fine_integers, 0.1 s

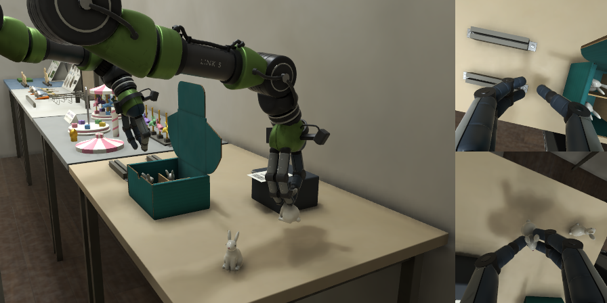R 404 -296 89, -16 -17 -97, -97 -16 19, 8, tips 0 -14 145, 12 11 146, -12 12 146. L 386 202 104, 23 4 -97, -10 -99 -6, 17, tips 0 18 145, 12 -16 146, -12 -16 146. Base. Camera -205 -792 382, 65 71 -25, 74 -67 0
40414,-29621,8892,22229,-18648,-178,832,0,-1411,14512,1152,1092,14635,-1152,1172,14634,38642,20218,10410,-30672,1682,-3623,1717,0,1781,14510,1151,-1649,14650,-1151,-1643,14641,0,0,0

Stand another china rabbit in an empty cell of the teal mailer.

36618,-25564,12145,23834,-16336,109,0,0,-832,14327,1152,541,14435,-1151,622,14434,38615,20242,10416,-30672,1681,-3634,1730,0,1789,14507,1152,-1660,14645,-1151,-1655,14636,23,12,2
